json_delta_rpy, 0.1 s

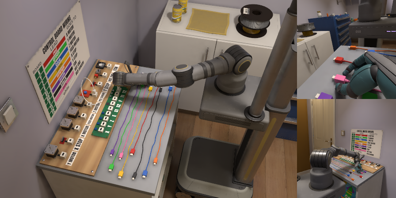R 467 -9 871, 1 -77 -64, -100 -1 0, 11, tips 13 23 104, 13 57 105, 5 37 62. Base. Camera 173 1101 1960, 17 -65 -74, -97 -26 0

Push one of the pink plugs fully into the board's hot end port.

{"arm": {"grip": 0.13, "thumb": {"thumb_x": 0.2, "thumb_y": 1.2, "thumb_z": 1.0}, "index": {"index_x": 0.2, "index_y": -2.3, "index_z": 0.3}}}
